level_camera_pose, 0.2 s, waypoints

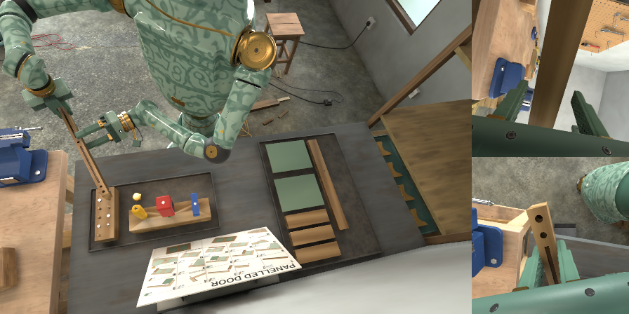R -492 740 483, -2 100 1, 82 1 57, 20. L -405 743 386, -83 1 -56, 0 -100 -1, 62. Base. Camera 961, 10 90 43, 99 -11 0
R377685371498600501582501557020 L399686346417501444500400499062 B500500500

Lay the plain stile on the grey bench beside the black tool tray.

R377685371499600500582501557000 L404686350417501444500400499062 B500501500
